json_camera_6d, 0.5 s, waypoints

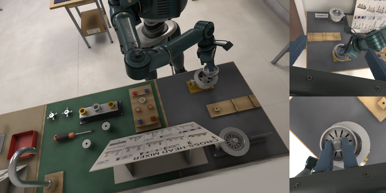R 321 -141 743, 45 56 70, -36 83 -43, 17. L 364 -400 540, -1 99 14, -99 -2 13, 110. Base. Camera 763, -11 -46 -88
{"right": {"position": [0.321, -0.141, 0.743], "rotation": [0.818, 0.055, -0.573, -0.358, 0.828, -0.431], "gripper": 0.017}, "left": {"position": [0.364, -0.400, 0.540], "rotation": [-0.132, 0.133, -0.982, -0.991, -0.023, 0.130], "gripper": 0.110}, "base": [0.000, 0.000, 0.000]}

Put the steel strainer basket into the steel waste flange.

{"right": {"position": [0.307, -0.126, 0.751], "rotation": [0.820, 0.061, -0.569, -0.363, 0.825, -0.434], "gripper": 0.011}, "left": {"position": [0.365, -0.400, 0.541], "rotation": [-0.132, 0.134, -0.982, -0.991, -0.022, 0.130], "gripper": 0.110}, "base": [0.000, 0.000, 0.000]}
